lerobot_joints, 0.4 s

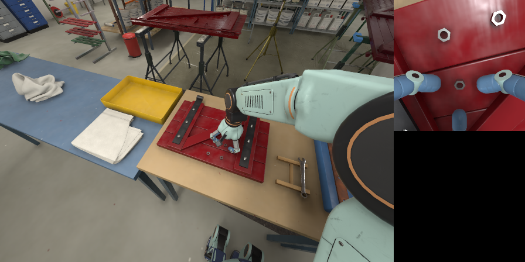R joints -35 22 101 -7 50 -12, 382 277 44, -1 -1 -100, 62 78 -1, 46, tips 0 -32 135, 26 15 134, -26 15 134. Torso joints 224. Base. Camera 40 244 582, 52 27 -81, 46 -89 0
{"j1.pos": -35.2, "j2.pos": 21.5, "j3.pos": 101.3, "j4.pos": -7.4, "j5.pos": 50.1, "j6.pos": -11.7, "grip.pos": 32, "thumb_x.pos": 0.0, "thumb_y.pos": -31.8, "thumb_z.pos": 135.1, "index_x.pos": 26.2, "index_y.pos": 15.2, "index_z.pos": 134.0, "middle_x.pos": -26.4, "middle_y.pos": 15.3, "middle_z.pos": 134.0, "t1.pos": 224.2, "forward.pos": 0.0, "left.pos": 0.0, "turn_left.pos": 0.0}

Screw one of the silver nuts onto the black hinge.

{"j1.pos": -35.1, "j2.pos": 22.4, "j3.pos": 101.5, "j4.pos": -7.5, "j5.pos": 49.0, "j6.pos": -12.2, "grip.pos": 18, "thumb_x.pos": 0.0, "thumb_y.pos": -22.5, "thumb_z.pos": 132.9, "index_x.pos": 17.1, "index_y.pos": 9.8, "index_z.pos": 132.4, "middle_x.pos": -17.4, "middle_y.pos": 10.0, "middle_z.pos": 132.4, "t1.pos": 224.2, "forward.pos": -0.1, "left.pos": 0.0, "turn_left.pos": 0.0}
